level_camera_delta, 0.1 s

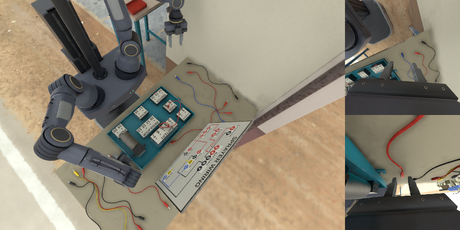R -265 917 119, -60 69 42, -57 0 -82, 30. L 58 728 730, 6 98 -20, 96 0 29, 50. Base. Camera 946, 5 93 38, 100 -5 0

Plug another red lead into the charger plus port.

R499505500500501500496 L500500500 B500500500
